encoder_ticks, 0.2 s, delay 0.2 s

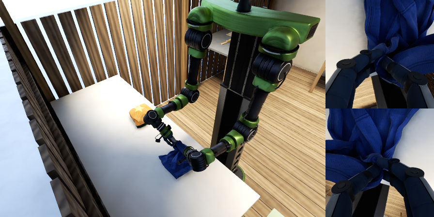R joints -3 2 96 58 -109 101, 409 -79 118, -26 24 -94, 17 -94 -28, 0, tips 0 -7 145, 12 4 147, -12 6 147. L joints -3 3 95 58 -110 101, 411 83 118, -26 -23 -94, -18 -94 28, 0, tips 0 7 146, 12 -5 148, -12 -5 147. Torso joints 747. Base. Camera 914 552 1134, -43 -61 -66, -79 62 -5
2012,2074,3140,2712,803,3199,0,0,-7,145,12,4,147,-12,6,147,2014,2080,3134,2709,792,3194,0,0,7,146,12,-5,148,-12,-5,147,747,0,0,2048

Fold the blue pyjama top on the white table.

2018,2195,2895,2722,792,3205,0,0,18,131,12,-17,136,-12,-16,136,2019,2202,2886,2717,782,3203,0,0,-19,130,12,19,135,-12,15,136,747,0,0,2048
